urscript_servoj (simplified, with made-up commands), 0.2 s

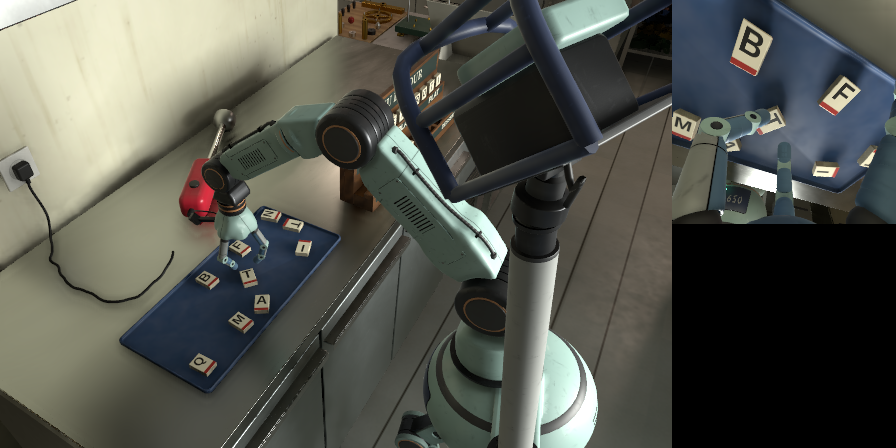R joints 12 34 86 2 52 94, 532 -111 53, -1 0 -100, -30 -96 0, 99, tips 0 -26 146, 98 57 126, -29 17 147. Torso joints 268. Base. Camera 42 705 971, 23 -71 -66, -96 -29 -1
servoj([0.2016, 0.5852, 1.5066, 0.0371, 0.9161, 1.6480])
rq_move(77)
set_thumb([0.000, -0.026, 0.146])
set_index([0.098, 0.057, 0.126])
set_middle([-0.029, 0.017, 0.147])
set_torso([0.268])
set_base([0.000, 0.000, 0.0000])

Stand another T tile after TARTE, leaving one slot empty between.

servoj([0.2018, 0.5886, 1.5069, 0.0377, 0.9129, 1.6475])
set_thumb([0.000, -0.027, 0.146])
set_index([0.097, 0.056, 0.126])
